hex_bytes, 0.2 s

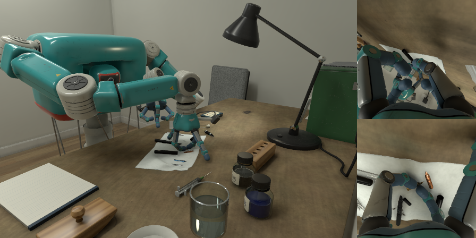R 23 317 660, 1 100 0, -81 1 -59, 3, tips 0 -8 110, 96 0 108, 0 8 110, -96 0 108. L -78 278 797, 11 70 -70, -12 71 69, 6, tips 0 0 123, 20 0 91, 0 -19 91, -19 0 91. Camera 315, 0 31 95, 100 1 0

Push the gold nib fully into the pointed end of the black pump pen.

800800800800800800FFF8008477F08008008008007C47FC800800800800800800800800800F43800800800800800800800800800800800800
